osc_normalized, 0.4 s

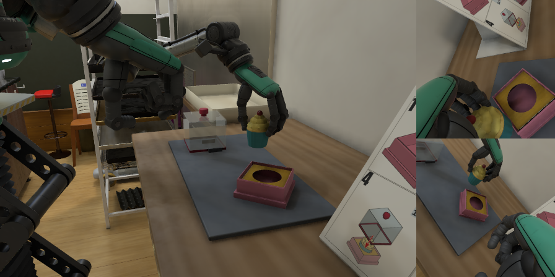R 388 -235 216, 2 2 -100, 80 59 3, 20, tips 17 22 107, 17 72 107, 7 43 74, -10 40 66, -21 39 59. L 591 9 131, -1 0 -100, -78 62 1, 45, tips 15 -16 124, 21 -76 125, 4 -77 125, -12 -72 122, -28 -74 109. Base. Camera 444 -629 341, 6 94 -34, 100 -6 -1

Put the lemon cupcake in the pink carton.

[0.000, 0.000, 0.000, 0.000, 0.000, 0.000, 0.58, 0.000, 0.000, 0.000, 0.000, 0.000, 0.000, 0.000, 0.000, 0.000, 0.000, 0.000, 0.000, 0.000, 0.000, 0.000, 0.029, -0.365, -0.089, -0.006, 0.002, 0.236, 0.37, 0.000, 0.000, 0.000, 0.000, 0.000, 0.000, 0.000, 0.000, 0.000, 0.000, 0.000, 0.000, 0.000, 0.000, 0.000, 0.000, 0.000, 0.000]
